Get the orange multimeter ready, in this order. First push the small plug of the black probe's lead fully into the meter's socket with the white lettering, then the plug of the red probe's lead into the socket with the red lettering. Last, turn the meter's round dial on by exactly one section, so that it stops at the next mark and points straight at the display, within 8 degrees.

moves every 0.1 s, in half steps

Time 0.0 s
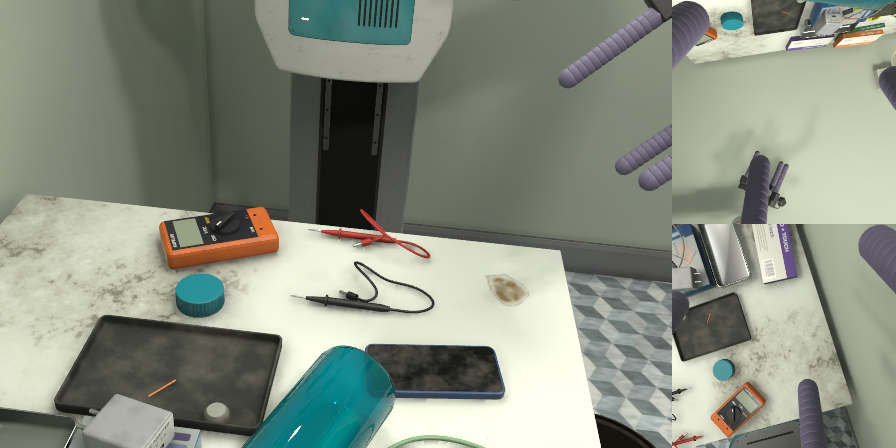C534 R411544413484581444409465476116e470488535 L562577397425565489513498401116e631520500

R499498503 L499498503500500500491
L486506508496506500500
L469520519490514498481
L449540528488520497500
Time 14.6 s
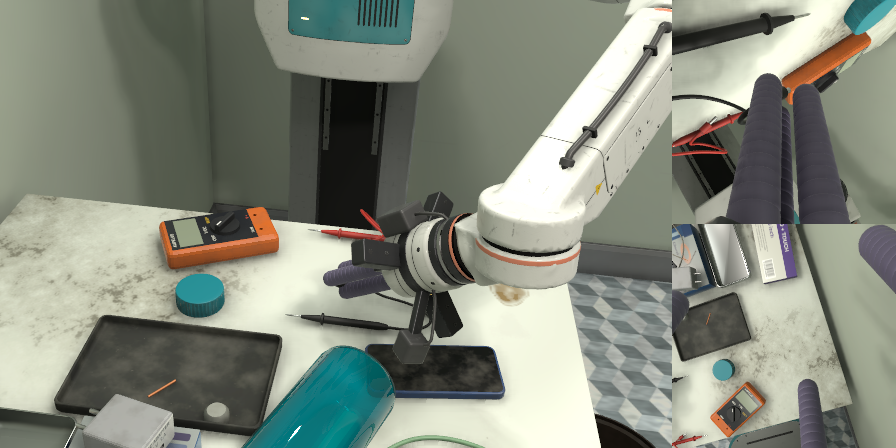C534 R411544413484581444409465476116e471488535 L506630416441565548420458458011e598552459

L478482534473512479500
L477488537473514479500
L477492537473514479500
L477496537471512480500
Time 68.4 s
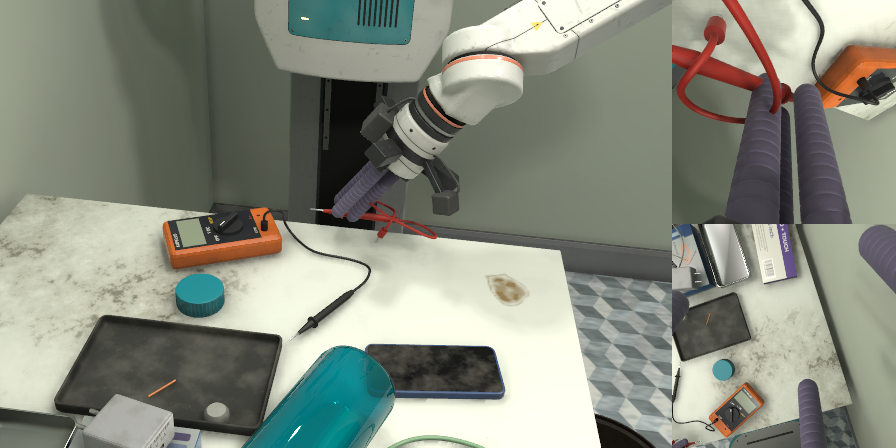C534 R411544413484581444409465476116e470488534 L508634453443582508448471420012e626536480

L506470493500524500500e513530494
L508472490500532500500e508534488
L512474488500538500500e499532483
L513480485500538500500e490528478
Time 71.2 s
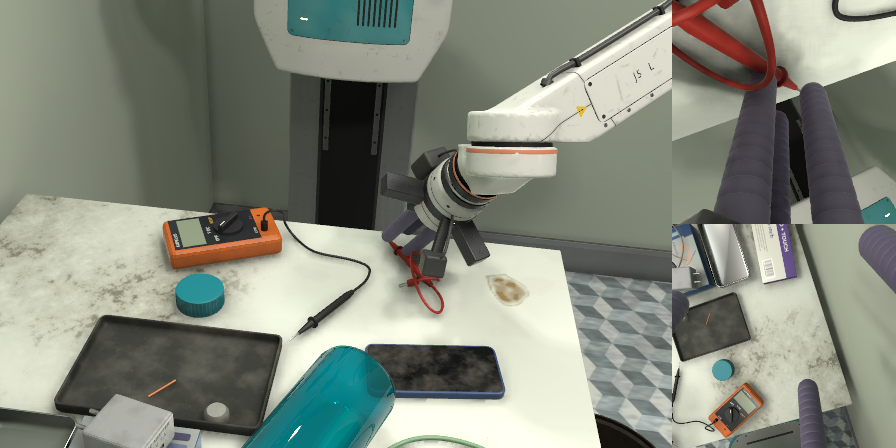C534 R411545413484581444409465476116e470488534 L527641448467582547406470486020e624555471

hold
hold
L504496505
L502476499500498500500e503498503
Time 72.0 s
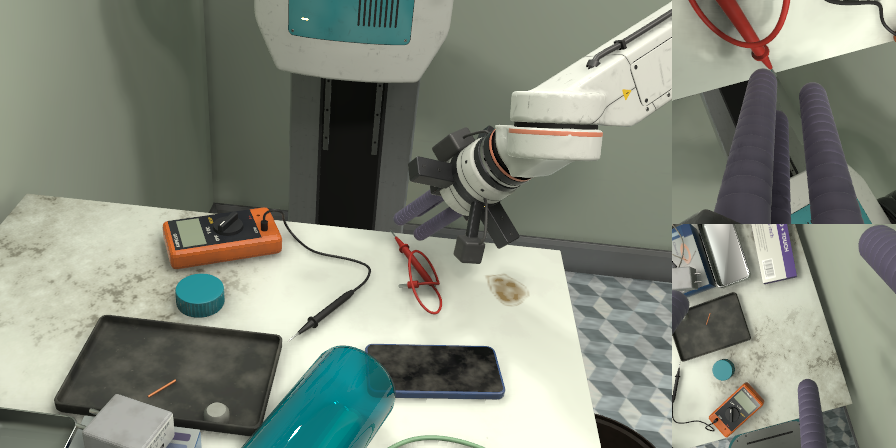C534 R411544413484581444409465476116e470488535 L530631445453577544412466467019e631554477

L519464469508468514500
L521472464508466514511e536518530
L525480462510466513500e536524530
L526488461510468513508e529526524
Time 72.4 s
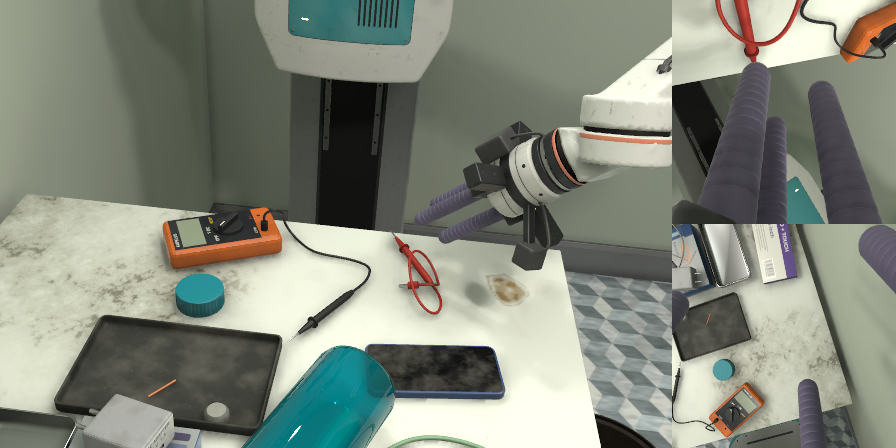C534 R411544413484581444409465476116e470488534 L535626437436568535427461443035e639558484

L522496461508468514500
L518506467508466512507
L511514477508466512500
L505516487508470512500
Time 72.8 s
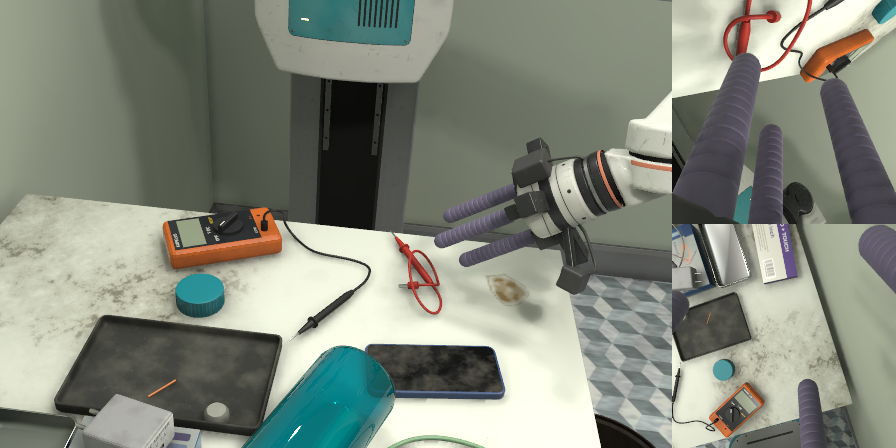C534 R411544413484581444409465476116e470488534 L539628430423560521448459425045e646563490

L501510493504482509500
L499502498
L496498502500498500500
hold
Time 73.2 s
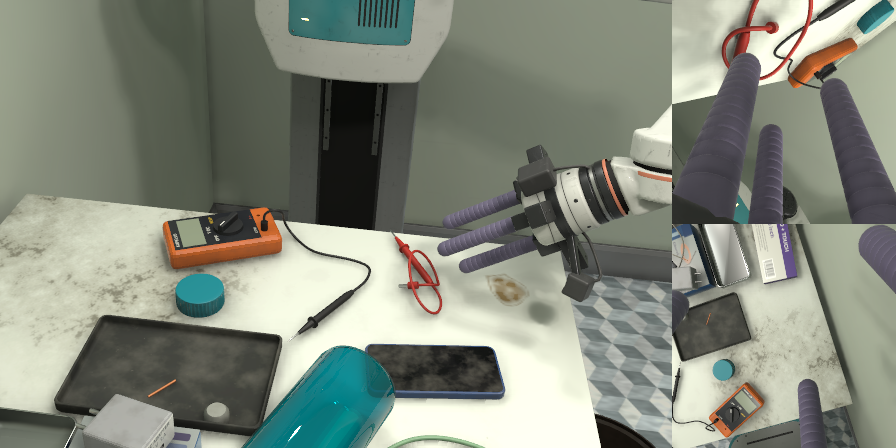C534 R411544413484581444409465476116e470488534 L539629429420557518453459421045e648565492

hold
L485510500498500496472
L471524498497502493500
L462532498498502492500
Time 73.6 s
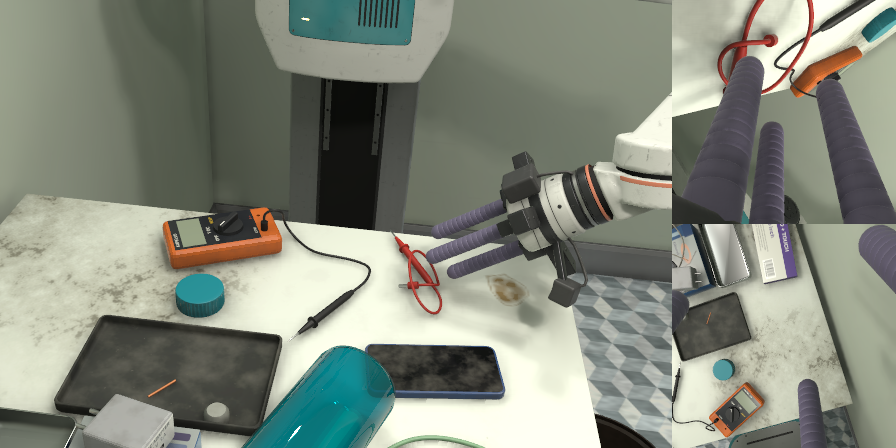C534 R411544413484581444409465476116e470488534 L534633429422560518451460422029e645564490

L462534498498500492500
L470532501497500493500e475506470
L478526504497500495500
L488520503498500496500
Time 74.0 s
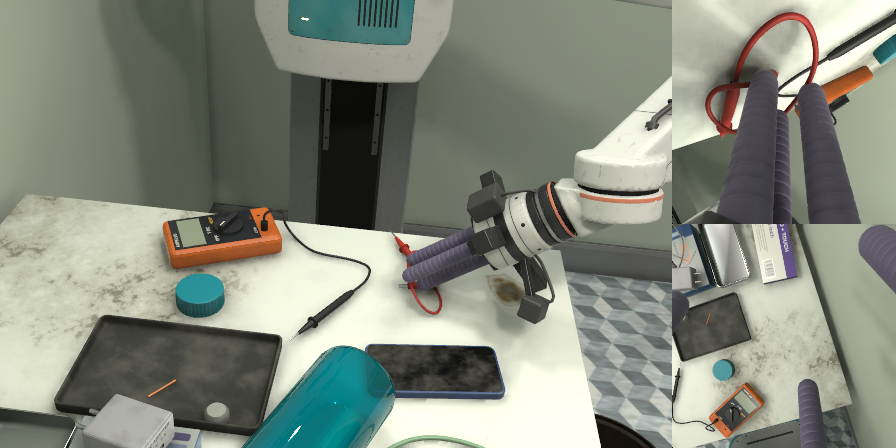C534 R411544413484581444409465476116e470488534 L528639429425564518449461423017e641564484

L495514503
L498510501
L498506501
L499506503
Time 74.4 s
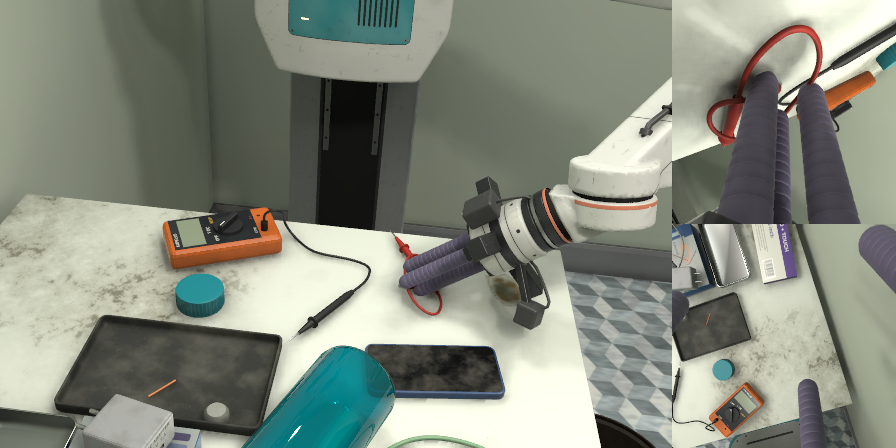C534 R411544413484581444409465476116e470488534 L528641428425564517449461423017e640564483

hold
hold
hold
L502502504499500498483
L502504504
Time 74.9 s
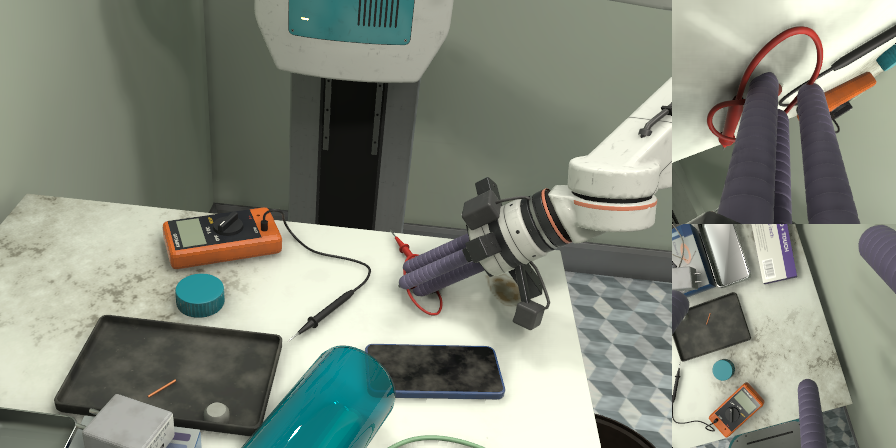C534 R411544413484581444409465476116e470488534 L528641428425564517449461423017e640564483

L502504504
L503504505
hold
hold
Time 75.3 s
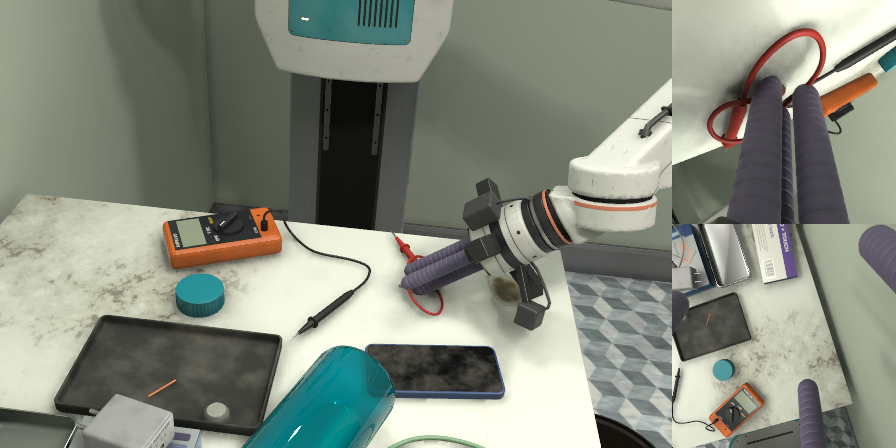C534 R411544413484581444409465476116e470488534 L528642429425564517449461423010e640565483

L499498503
L499494503
L499490503
L499486503
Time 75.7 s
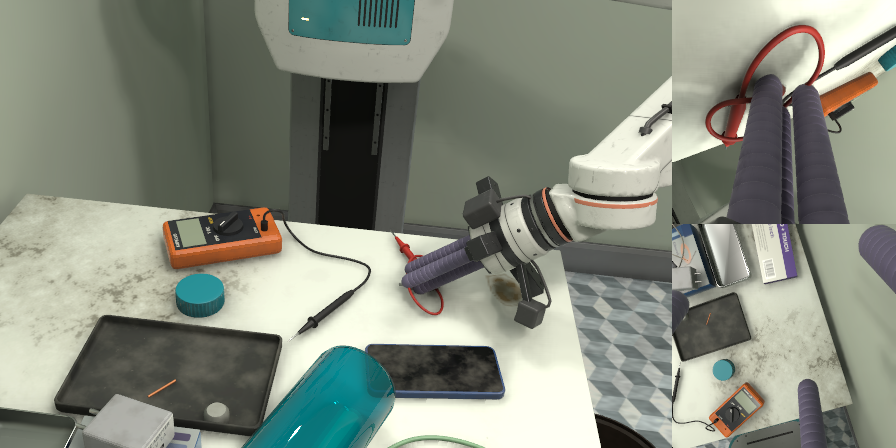C534 R411544413484581444409465476116e470488534 L528641429426564517449461423010e640564483

L499482503
L499482503
L499488503
hold
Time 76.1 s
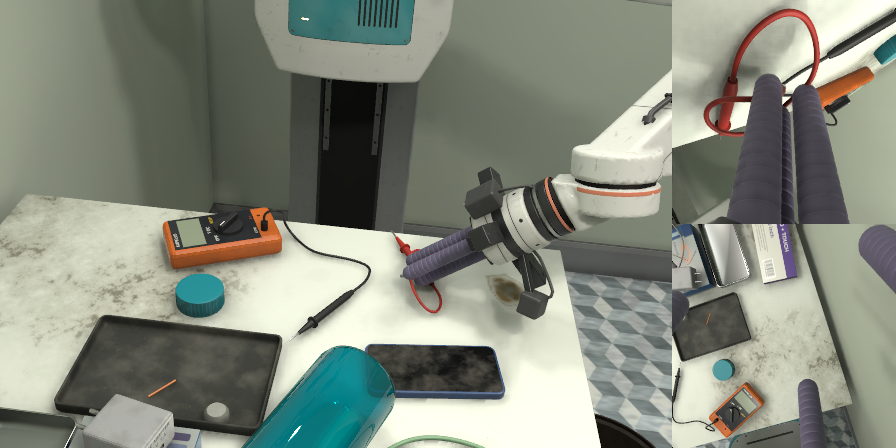C534 R411544413484581444409465476116e470488534 L528638429426565517449461423010e640563484

hold
L497484503496506495500
L492470506491514489500
L476460515486520484500e477464484
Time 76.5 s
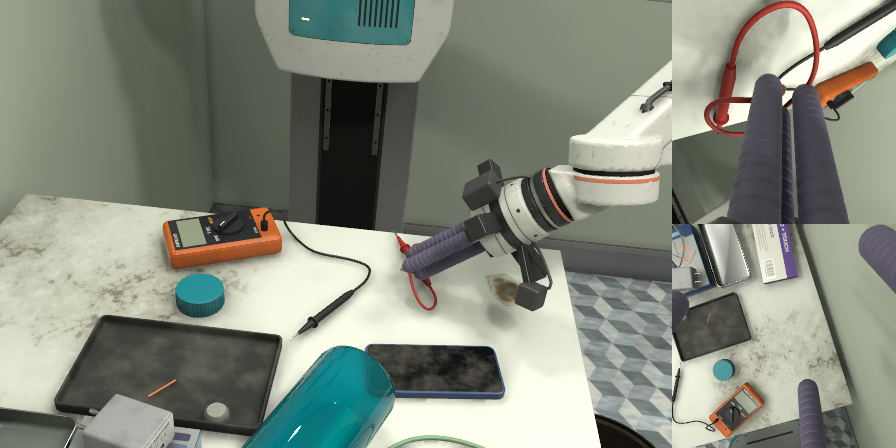C534 R411544413484581444409465476116e470488534 L528635429429568518444461427010e639560483

L464458523482522480500e469456481
L456460529479524479500
L451466531480524481500
L447474533482524480500
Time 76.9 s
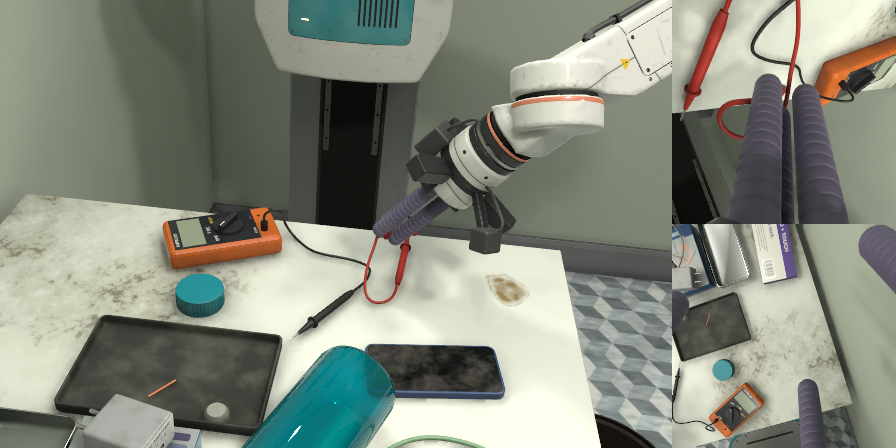C534 R411544413484581444409465476116e470488534 L519627435443580519427461444010e631549479

L446478531482524480500
L446480531480524481500e433450474
L445484534480524481500e429454475
L445488534480524481500e422452479
